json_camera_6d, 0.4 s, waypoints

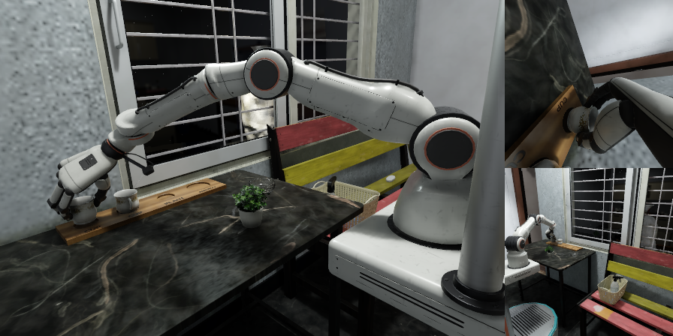R -491 112 912, -39 68 62, -66 26 -70, 56, tips 21 26 176, 34 105 178, 9 101 178, -15 61 80, -31 60 72. Base. Camera 716, -6 -95 -29
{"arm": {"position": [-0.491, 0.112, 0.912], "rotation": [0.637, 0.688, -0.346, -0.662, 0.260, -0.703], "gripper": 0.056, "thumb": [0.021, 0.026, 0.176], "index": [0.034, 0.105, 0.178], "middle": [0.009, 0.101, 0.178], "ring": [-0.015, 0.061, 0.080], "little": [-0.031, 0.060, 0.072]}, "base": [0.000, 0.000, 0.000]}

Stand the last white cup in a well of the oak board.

{"arm": {"position": [-0.490, 0.121, 0.917], "rotation": [0.630, 0.696, -0.346, -0.664, 0.250, -0.705], "gripper": 0.041, "thumb": [0.022, 0.043, 0.174], "index": [0.033, 0.096, 0.176], "middle": [0.009, 0.094, 0.176], "ring": [-0.015, 0.062, 0.079], "little": [-0.031, 0.059, 0.072]}, "base": [0.000, 0.000, 0.000]}
